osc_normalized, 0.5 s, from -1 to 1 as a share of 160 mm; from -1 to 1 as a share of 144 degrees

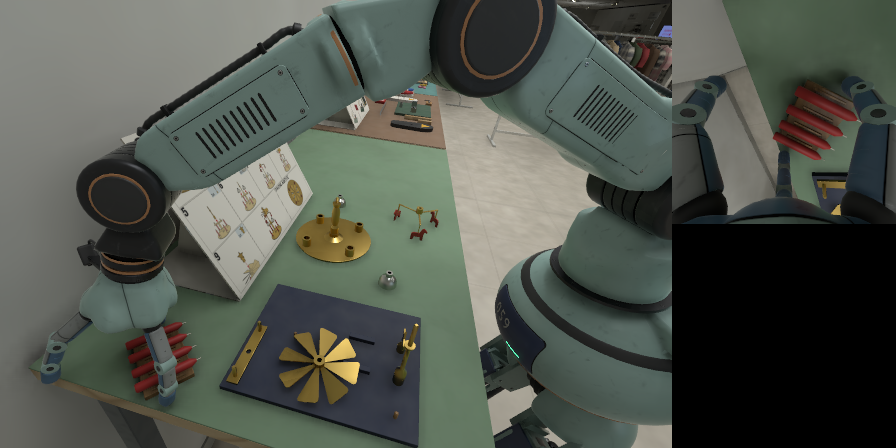R 679 138 28, 23 12 -97, -85 -46 -26, 136, tips 0 -76 147, 66 39 147, -66 38 147. Base. Camera 440 390 423, -5 -84 -55, -100 1 8

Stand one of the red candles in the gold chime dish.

[0.000, 0.000, 0.126, 0.000, 0.000, 0.000, -0.92, 0.000, 0.000, 0.000, 0.000, 0.000, 0.000, 0.000, 0.000, 0.000, 0.000, 0.000, 0.000]
